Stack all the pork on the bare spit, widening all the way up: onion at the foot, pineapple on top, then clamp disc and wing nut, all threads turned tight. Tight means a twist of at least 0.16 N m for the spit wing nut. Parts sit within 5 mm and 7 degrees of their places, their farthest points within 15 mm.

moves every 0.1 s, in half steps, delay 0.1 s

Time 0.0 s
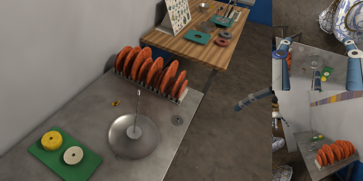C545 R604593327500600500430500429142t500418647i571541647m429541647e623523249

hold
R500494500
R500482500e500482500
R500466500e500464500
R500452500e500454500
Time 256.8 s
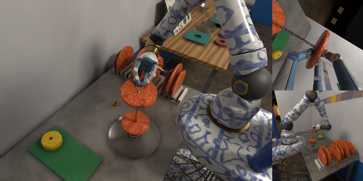C545 R514609371472520406493402481007t500480647i506504646m495504647e567528405

R500502500t500498499i501500499m499500499
Rt500498499i502501499m498501499
Rt500492499i511506500m489506499
Rt500487500i519510500m479511499
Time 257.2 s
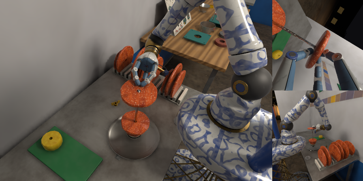C545 R514610371472521406493402481012t500478647i508506646m493506646e567528406

Rt500484500i522512500m476512500
Rt500483500i520511501m479511501
Rt500482500i517509501m483509501
Rt500482500i516509501m485509501
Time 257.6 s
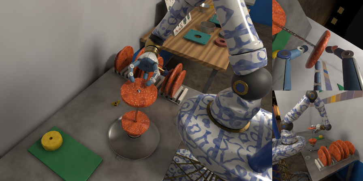C545 R514610371472521406493402481060t500459647i531518646m468518646e567528406

Rt500482500i516509500m485509500
Rm488507500
Rt500495500
Rt500501500
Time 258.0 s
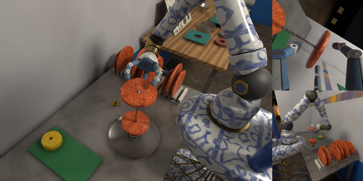C545 R514610371472521406493402481098t500439647i548527647m452528647e567528406

Rt500503500
R500502500t500503500
R502502500502500498500
R502502502509500498500
R500500502513500496500
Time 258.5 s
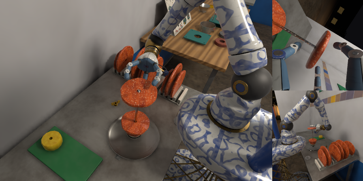C545 R514610371472521406492402480098t500442647i549528647m450529647e567528405

R500500500515500497500
R500500500517500495500
R500500500517500495500
R500500500520500494500
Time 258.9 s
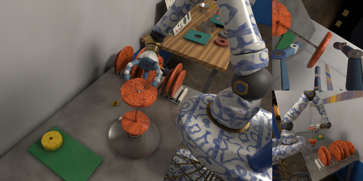C545 R514610372473532409490405470098t500442647i549528647m450529647e568524401

R502498502522500494500
R502498502524500494500
R500498500524498494500
R498498498524498492500
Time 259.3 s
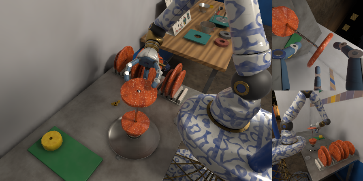C545 R514611372474546415486411456098t500442647i549528647m450529647e570518394

R498498498526500493500
R500498498526500493500
R500496498526500493500
R498496498526500493500
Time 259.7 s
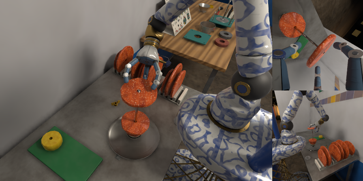C545 R514611372477562425482421441098t500442647i549528647m450529647e572513386

R498496498526500493500
R499496496526500493500
R499496496526500493500
R499494496524500492500
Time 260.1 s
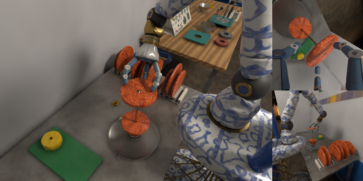C545 R514611372481576437478435428098t500442647i549528647m450529647e576509377

R499494496524500492500
R499496494522500494500
R498496491522498494500
R498494491520498494500
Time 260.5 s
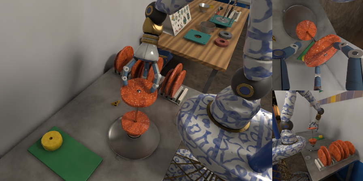C545 R514610371485586451475449418098t500442647i549528647m450529647e579506370

R498494491517500495500
R498494491515500497500
R497496493515500497500
R499498496511500498500
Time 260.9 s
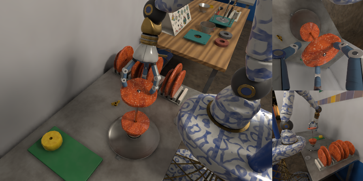C545 R514609370489592463474461412098t500442647i549528647m450529647e581505366

R500502498
R502508500500500498500
R501512504
R501516504i501500500
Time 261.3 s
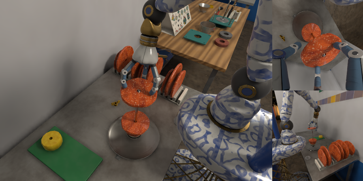C545 R514610370490594467473466410098t500442647i549528647m450529647e581505364

R501520504
R501520504
R500520502i501496501m500496500
R500520500i500494501
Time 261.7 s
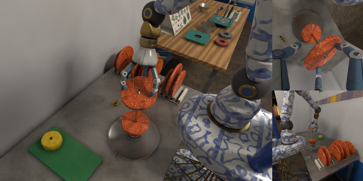C545 R514612370490594466473465410102t500442647i550534646m450534646e580505366

Rm501493501
Ri499492501m501492501
Ri499491501m501491501
Ri499490501m501491501
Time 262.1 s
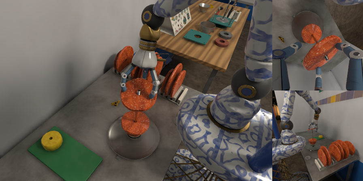C545 R514614370490594466473465410103t500442647i550533646m450533646e579506367

R500502502502500500500i499491501m502492501
R500504502i498493500
R500514500
R500530500i498497500
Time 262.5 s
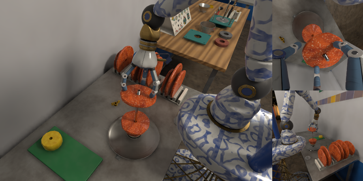C545 R514614370490594467473465410098t500442647i551526647m450525647e579506367

R500552498i498498500m502499500
R500570498i498499500m502500500
R498580498i498500500
R498586498m502501500
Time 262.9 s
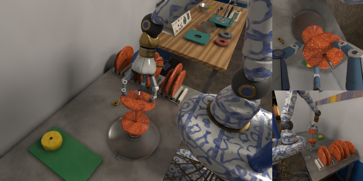C545 R514623370490594466473465410097t500442647i551525646m450525647e574508370

R499586496i497501501m502502500
R499586496i497501501
R501582496i496502501m501502500
R500576498i496501501m501501500
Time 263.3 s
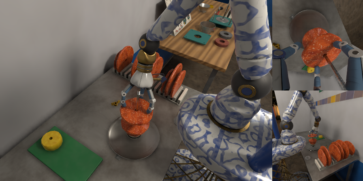C545 R514639370491594466473465410099t500442647i551527646m451528646e564514378

R500564498e458536524
R500552498
R500540500i497496500m501497501
R500530500i497495500m501496501
